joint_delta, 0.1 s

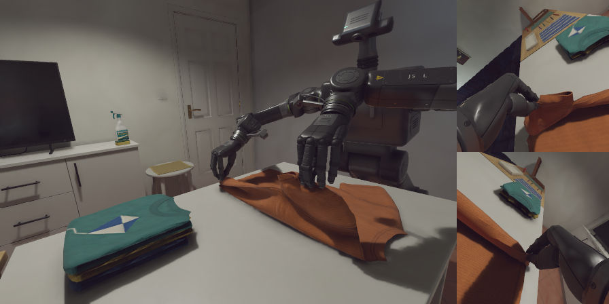R joints 69 57 -67 116 -152 67 -116, 570 -236 46, 25 0 -97, 97 -1 25, 0, tips 14 40 125, 21 51 126, 4 50 125, -12 47 122, -28 49 109. L joints 99 36 -85 108 44 -85 81, 587 116 136, 17 0 -98, -97 -14 -17, 0, tips 13 -41 125, 22 -50 126, 6 -51 126, -12 -47 122, -28 -49 109. Torso joints 178. Base. Camera 941 346 293, -56 -80 -22, -81 58 -7

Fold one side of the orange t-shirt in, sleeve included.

Rt506540477i497476488m501489494r500500500l500501500 L500498500496499502498500t508459476i497523488m499513493r500500500l500500500
